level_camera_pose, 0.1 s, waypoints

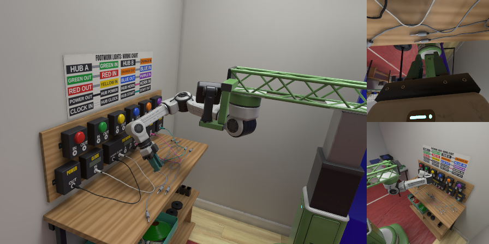R -74 627 1080, 53 85 -9, 17 -1 98, 30. Base. Camera 753, 3 33 94, 100 -9 0
R481657520553585491517499598030 B500500500

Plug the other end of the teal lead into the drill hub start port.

R483658526549583475545500589030
